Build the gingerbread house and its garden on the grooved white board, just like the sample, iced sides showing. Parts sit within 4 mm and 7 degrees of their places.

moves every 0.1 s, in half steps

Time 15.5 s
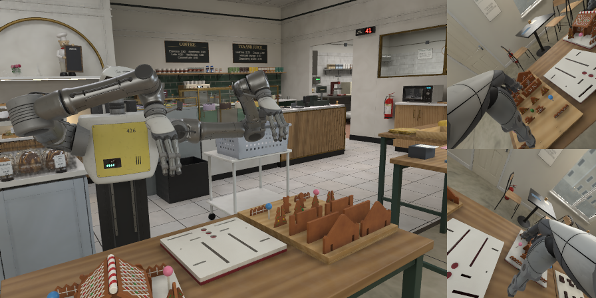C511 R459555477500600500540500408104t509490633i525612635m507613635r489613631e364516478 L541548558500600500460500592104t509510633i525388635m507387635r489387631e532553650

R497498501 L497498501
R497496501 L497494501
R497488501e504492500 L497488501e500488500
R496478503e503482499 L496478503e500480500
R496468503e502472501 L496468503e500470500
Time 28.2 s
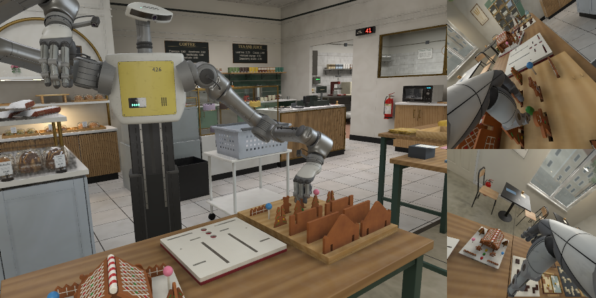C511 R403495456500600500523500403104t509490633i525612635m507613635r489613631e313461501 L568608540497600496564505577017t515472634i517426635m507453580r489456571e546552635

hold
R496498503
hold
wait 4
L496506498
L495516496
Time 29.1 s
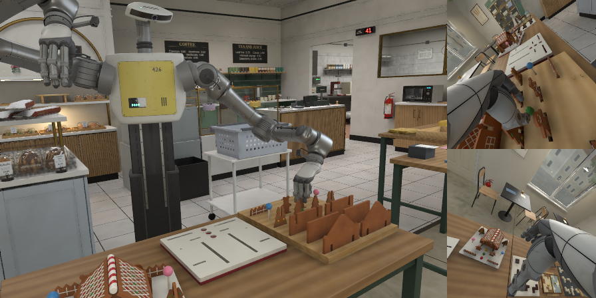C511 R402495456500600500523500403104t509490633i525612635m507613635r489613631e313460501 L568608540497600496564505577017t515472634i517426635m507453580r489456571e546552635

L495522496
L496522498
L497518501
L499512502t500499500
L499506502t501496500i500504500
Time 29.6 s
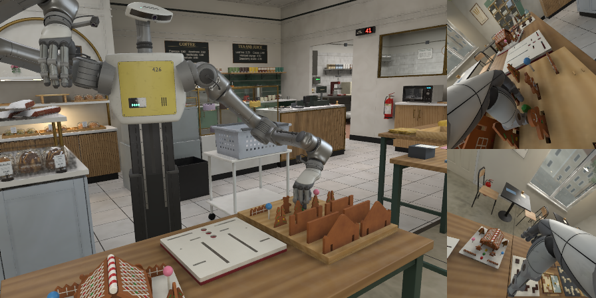C511 R402495456500600500523500403104t509490633i525612635m507613635r489613631e313460501 L567614539497600496564505577017t515472634i517426635m507453580r489456571e545554633

hold
hold
Lt501497500i500504500
hold
Li500504500
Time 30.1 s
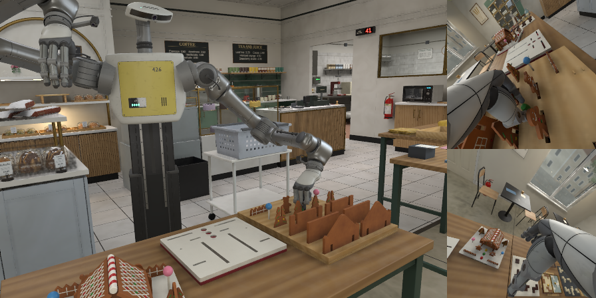C511 R402495456500600500523500403104t509490633i525612635m507613635r489613631e313460501 L567614539497600496564505577009t516467634i517431635m507453580r489456571e544554633

Lt500497500i500504500
Li500504500
Lt500501500i499500500
Lt500497499i501504498m500500499r500500499
Lt500494499i501507498m500500496r500500497
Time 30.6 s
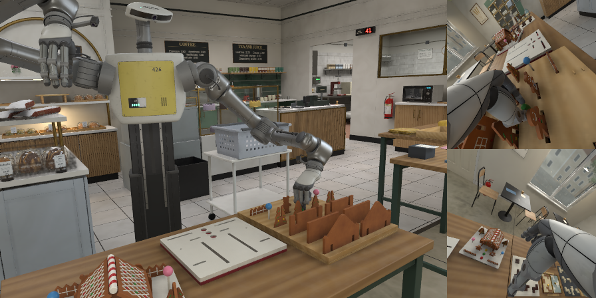C511 R402495456500600500523500403104t509490633i525612635m507613635r489613631e313460501 L567614539497600496564505577007t516466634i517435635m507453580r489456571e544554633

Lt500494498i501506498
Lt500494499m500500497r500500497
Lt500493498m500500497r500500497
Lt500493499m500500497r500500497
Lt500494499i501505499m500500497r500500497
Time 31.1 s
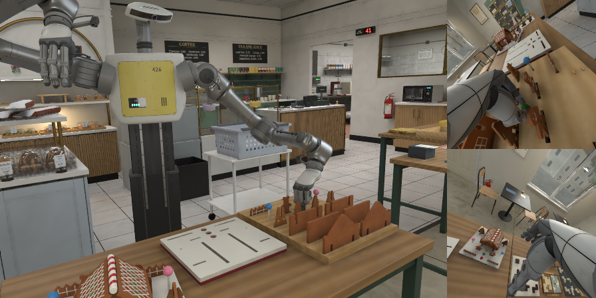C511 R402495456500600500523500403104t509490633i525612635m507613635r489613631e313460501 L567614539497600496564505577005t516465634i517436635m507452575r489456566e544554633

L497496501t500494499i501506499m500500497r500499497
L497486501
L497472501t501493498i501507498m500500497r500499498
L491454500
L482438496
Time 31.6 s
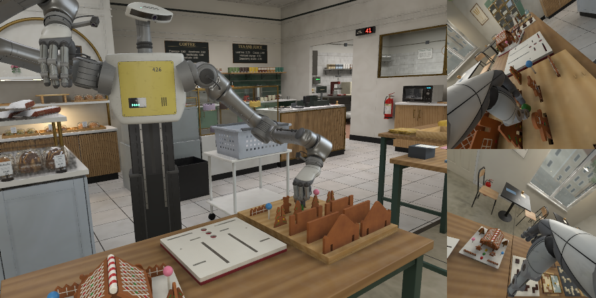C511 R402495456500600500523500403104t509490633i525612635m507613635r489613631e313460501 L567609539497600496564505577004t516465634i517436635m507452570r489455563e546552634

L457424484
L430418474e503498499
L408428466e495510491
L395444460e490518478
L386460456
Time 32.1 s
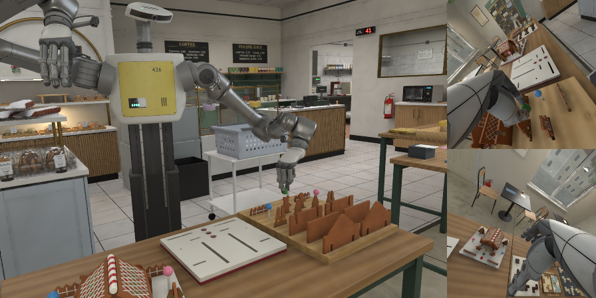C511 R402495456500600500523500403104t509490633i525612635m507613635r489613631e313461501 L548591531497600496564504577004t516465634i517436635m507452570r489455562e546552634

L382470454
L382482456
L382490454e466542444
L381498453e458548438
L380504455e453546436
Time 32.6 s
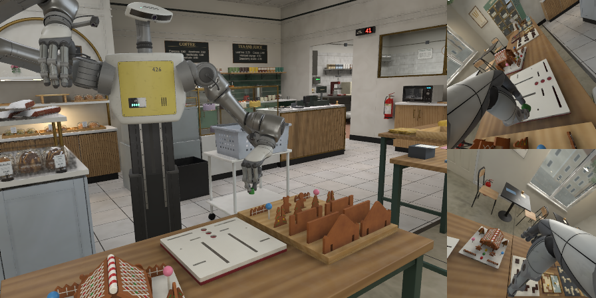C511 R402495456500600500523500403104t509490633i525612635m507613635r489613631e313460501 L517587518497600497563504577004t516465634i517436635m507452570r489455562e539562621

L382516456e446546437
L388528456e437544442
L395546460e433542451
L406560465497502501500e433538464
L431570477e442530482
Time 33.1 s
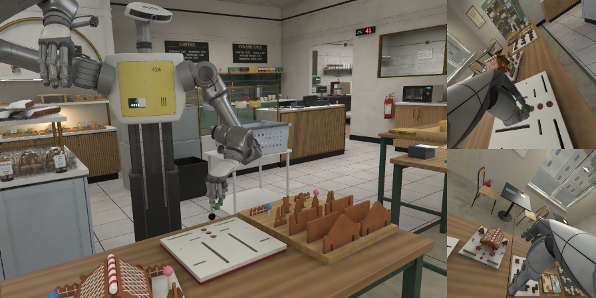C511 R402495456500600500523500403104t509490633i525612635m507613635r489613631e313461501 L488597507497600497564505577004t516465634i517436635m507452570r489455562e522573608

L460570486
L484556497
L497538501
L501524503
L501514503
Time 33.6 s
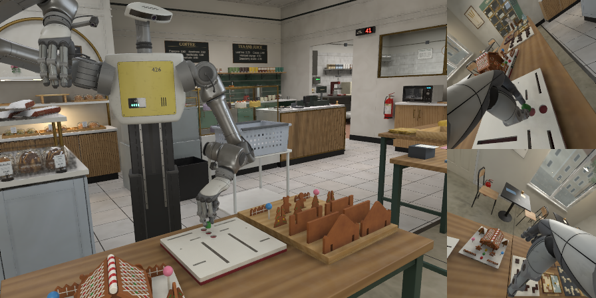C511 R402495456500600500523500403104t509490633i525612635m507613635r489613631e313461501 L482610504497600496564505576004t516465634i517436635m507452570r489455562e516576608

L501506503
hold
hold
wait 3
L504500502
hold
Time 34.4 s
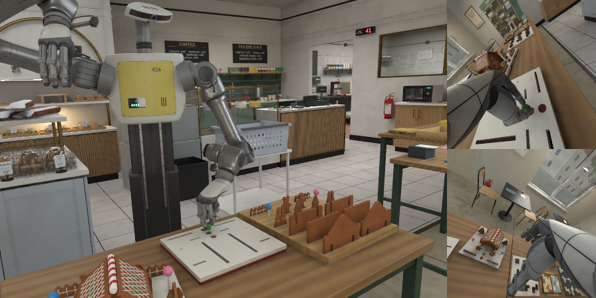C511 R402495456500600500523500403104t509490633i525612635m507613635r489613631e313461501 L483611504497600496564505576004t516465634i517436635m507452570r489455562e516576609

hold
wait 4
L498506504504500497500
L496512503505500494500
L495512502
L497508501
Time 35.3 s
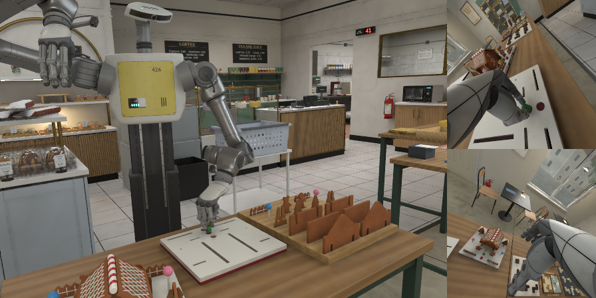C511 R402495456500600500523500403104t509490633i525612635m507613635r489613631e313461501 L482613505500600498564502577004t516465634i517436635m507452570r489455562e515576608

L499506502
L501506503
L499506502
L499504502
L499502502
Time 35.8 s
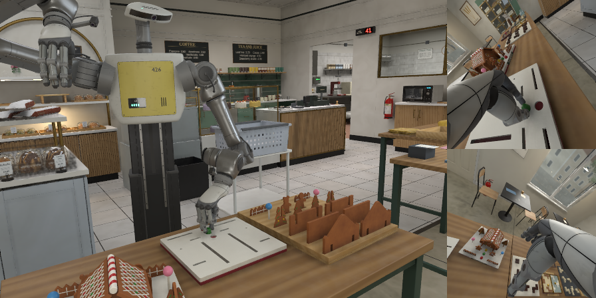C511 R402495456500600500523500403104t509490633i525612635m507613635r489613631e313461501 L482615505500600498564502577004t516465634i517436635m507452570r489455562e515577608

L501502503
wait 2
Lt501494499i501505499r500499500
Lt500498500i500502500
Lt500501500i500499500r500501500
Lr500501500
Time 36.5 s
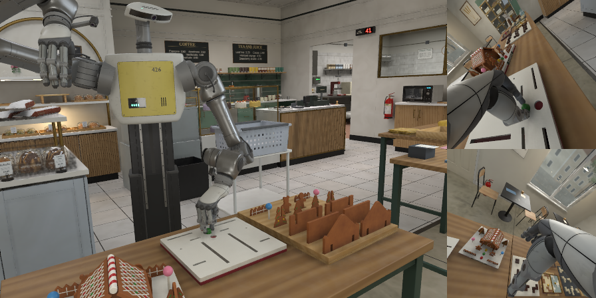C511 R402495456500600500523500403104t509490633i525612635m507613635r489613631e313461501 L482615505500600498564502577006t516466634i517435636m507452570r489455562e515577608

Lt500501500
Lt500501500i500499500
Lt499503500i499497500
Lt499507500i499492500m500500502r500500503
Lt499506500m500502504r500501506
Lt500503500m500501508r500501506
Lr500501505
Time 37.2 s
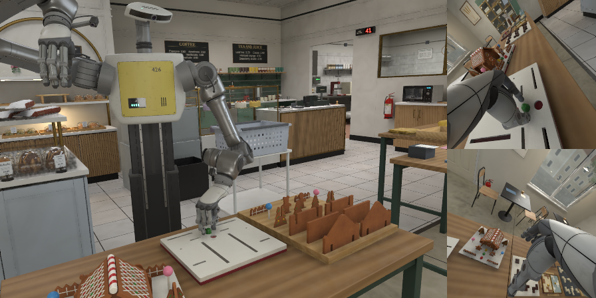C511 R402495456500600500523500403104t509490633i525612635m507613635r489613631e313461501 L482616505500600498564502577016t515472634i516426636m507454575r489456568e515577608

Lm499499505r500500503
Lr500500502
L499488502
L501474503t501498500i500503500m500500501r500500501
L506454507500504500500t501495500i500506500
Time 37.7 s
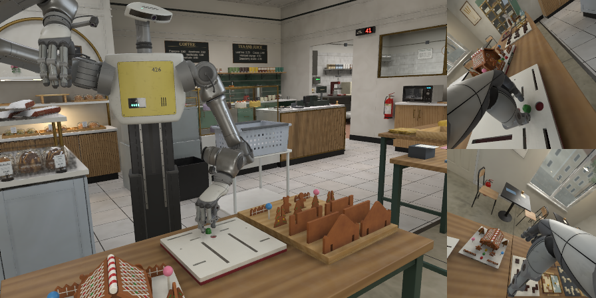C511 R402495456500600500523500403104t509490633i525612635m507613635r489613631e313461501 L482613505500600498564502577016t515472634i517426636m506453579r489457571e516576608

L514440513500510500500t501495500e532486488
L537436530500532500500t500496499i500504499e570464491
L556440546499556502500t501493498i501508498m500500497r500500497e605440492
L566454553501570503500t500501500i500501500m500500501r501500500e613426489
L567468551501576503500t500498500i500503500m500499500r500500499e599424482
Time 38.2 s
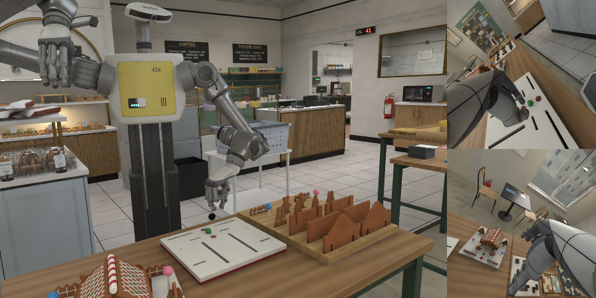C511 R402495456500600500523500403104t509490633i525612635m507613635r489613631e313461501 L492599513499600497587502549004t516464633i517435635m507454578r489456570e535565607

L565478550501576503500t500497500i500504499m500500497r500500497e581428478
L562482551503576504500t500501500i500498500m500500501r500500501e567434474
L562488551504576502500t499503501i499496501m500500502r500500502e555442473
L565492550504576502500e543448469
L564496552504576502500e538450471
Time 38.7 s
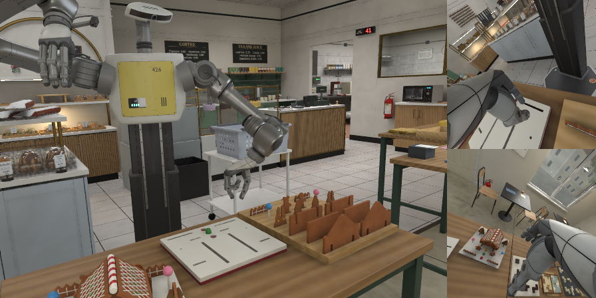C511 R402495456500600500523500403104t509490633i525612635m507613635r489613631e313460501 L509595526497600500598503482008t516467634i517433636m507453580r489456571e552549603

L564500552502578501500e546434468
L563508554502578501500e554416466
L564516552504574502500e547416467
L559532549504560500500e530442479
L548544544503542499500e518464486
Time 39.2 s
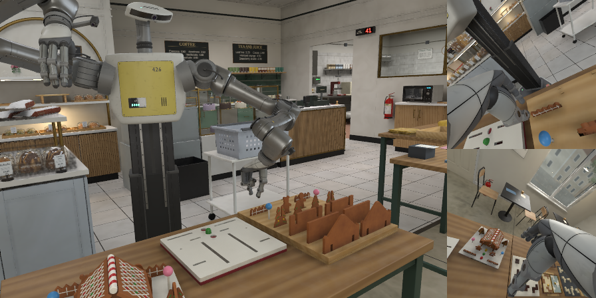C511 R402495456500600500523500403104t509490633i525612635m507613635r489613631e313460501 L526599540496600503567505426008t516467634i516432636m507453580r489456571e563531597

L528542531503524499500e506486492
L512532512
L500524504500502500500
L498514504
L498506504
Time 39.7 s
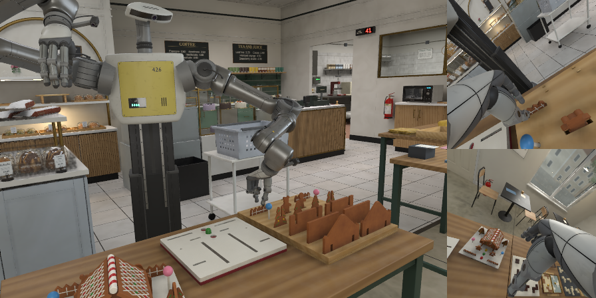C511 R402495456500600500523500403104t509490633i525612635m507613635r489613631e313460501 L530607544496600505558506419008t516467634i516432636m507453580r489456571e564530597

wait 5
L497496501
hold
L497498501
hold
hold
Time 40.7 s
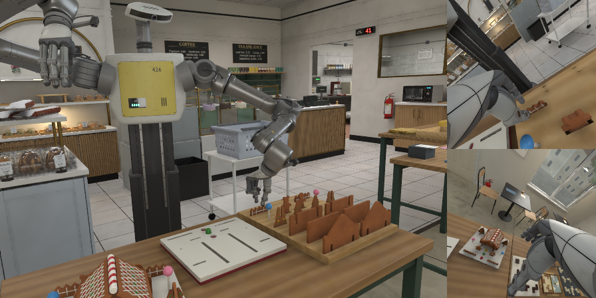C511 R402495456500600500523500403104t509490633i525612635m507613635r489613631e313460501 L529607544497600505558506419008t516467634i516432636m507453580r489456571e564530597

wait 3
L499508502498500499500
L498518504497500496500
L498524504
L496526503
L497522501
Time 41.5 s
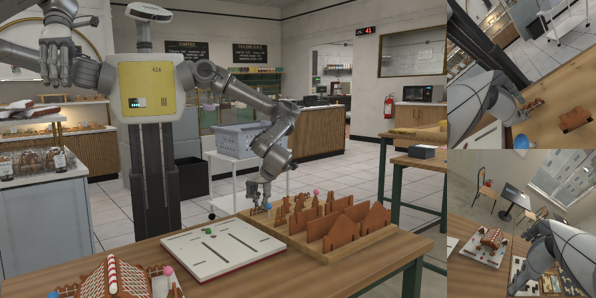C511 R402495456500600500523500403104t509490633i525612635m507613635r489613631e313460501 L529613544498600504558504419008t516467634i516432636m507453580r489456571e562533597

L499514502t500497500i500503500
Lt501494500i501506500
Lt501494500i501506500
Lt501494500i501506500
Lt501495500i501506500
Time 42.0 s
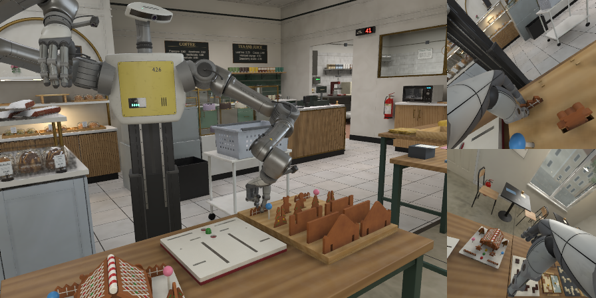C511 R402495456500600500523500403104t509490633i525612635m507613635r489613631e313460501 L529615544498600503558504419000t517461635i517438636m507453580r489456571e562534597

Lt501495500i501506500
Lt500497499i500504499
Lt501493497i501508496m500500498r500500498
Lt501492497m500500496r500500497
Lt501488497i501508497r500500497
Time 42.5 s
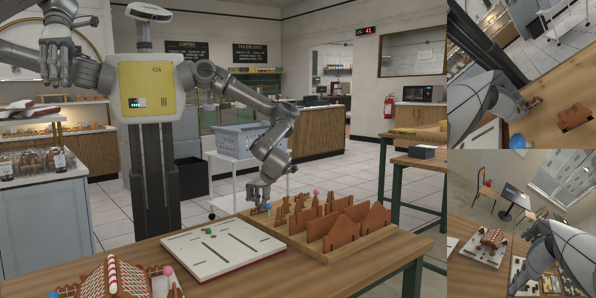C511 R402495456500600500523500403104t509490633i525612635m507613635r489613631e313460501 L529614544498600503558504419000t517459634i518441636m507453578r489456569e562534597

Lt501490498i501509498m500500497r500500497
Lt501491498m500500497r500500497
Lt501492498i502511497m500500497r500500497
Lt501491497m500500497r500500497
Lt501491497m500500497r500499497
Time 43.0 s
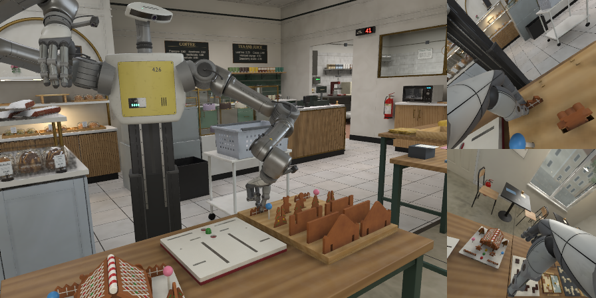C511 R402495456500600500523500403104t509490633i525612635m507613635r489613631e313460501 L529614544498600503558504419000t517459635i518441637m507453573r489456565e562534597

hold
L499494502t501491497m500499498
L499484502t501491497m500499498r500499499
L497468501
L494450499
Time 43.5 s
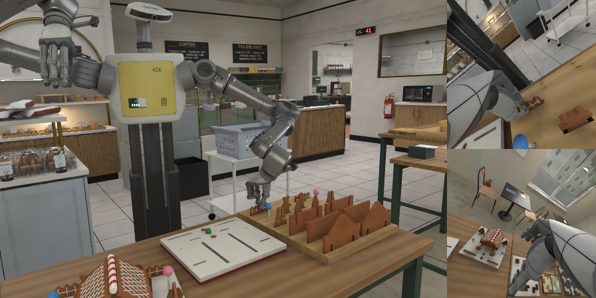C511 R402495456500600500523500403104t509490633i525612635m507613635r489613631e313460501 L529611544498600503558504419000t517459635i518441637m507452570r489455562e563532597

L475438486
L446434468499502502500
L421442452500502504500
L404456442500500504500
L396470438498500504500e470510413
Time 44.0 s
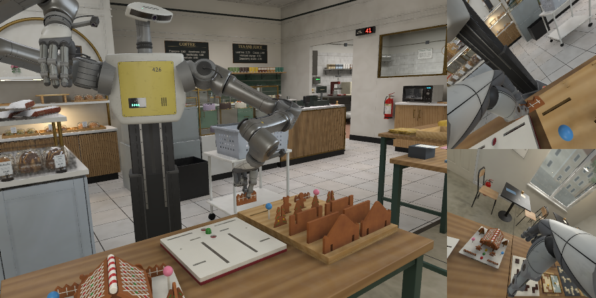C511 R402495457500600500523500403104t509490633i525612635m507613635r489613631e313460501 L517597536497600503558504418000t517459635i518441637m507452569r489455562e561532587

L396480438497500505500e465508411
L396486438497500505500e454520414
L395492437497500505500
L395496436497500505500
L396502438497500505500
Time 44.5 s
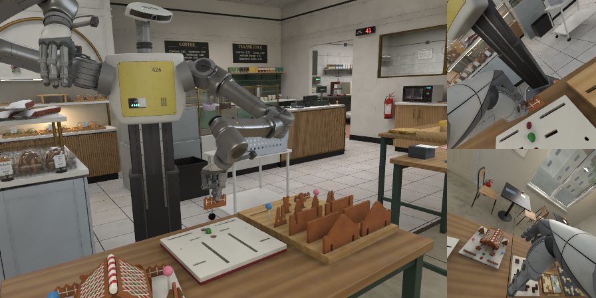C511 R402495456500600500523500403104t509490633i525612635m507613635r489613631e313460501 L486594517493600502557505418000t517459635i518441637m507452569r489455562e548537564

L396510438496500505500
L398520439496500505500
L412530448496500505500
L436540461
L462542478
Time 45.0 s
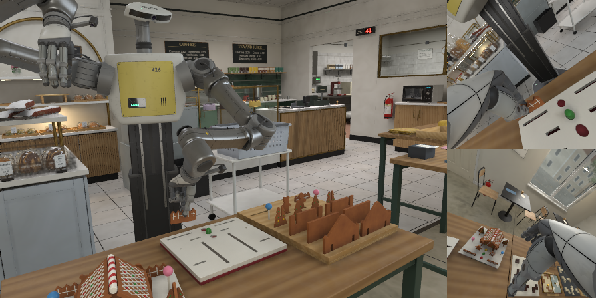C511 R402495456500600500523500403104t509490633i525612635m507613635r489613631e313460501 L462600501490599500556506418000t517459635i518441637m507452569r489455562e528543548

L485536491
L498526499
L503516504
L503508504
hold
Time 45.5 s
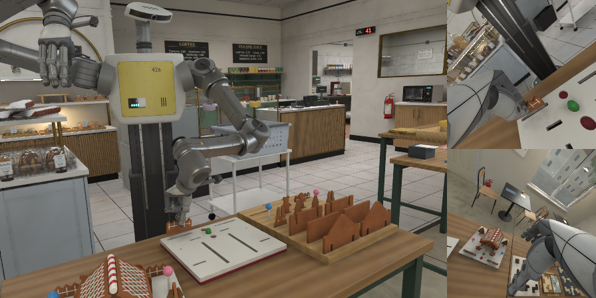C511 R402495456500600500523500403104t509490633i525612635m507613635r489613631e312460501 L460607500489599499557505418000t517459635i518441637m507452569r489455562e525546547

hold
hold
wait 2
L503500504
hold
hold
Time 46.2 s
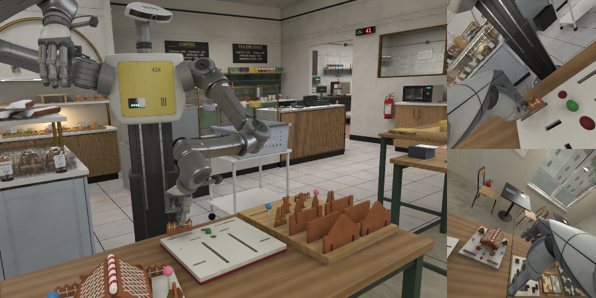C511 R402495456500600500523500403104t509490633i525612635m507613635r489613631e313460501 L460607500489599499557505418000t517459635i518441637m507452569r489455562e525546548

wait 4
L501500503501502503500
L501504503503502504500
L501508503
L501508503
L501508503
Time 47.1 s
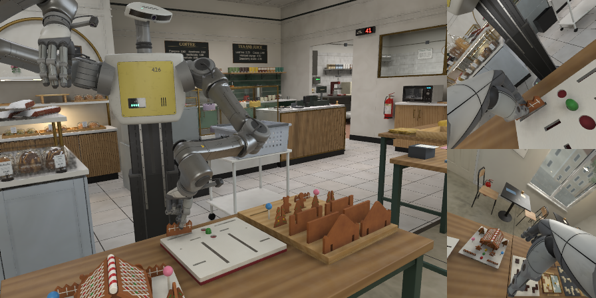C511 R402495456500600500523500403104t509490633i525612635m507613635r489613631e313460501 L460609500488599501556507417000t517459635i518441637m507452569r489455562e524546548

L501506503
L503506504
L503506504
L503506504501500498500
L499506502503500495500
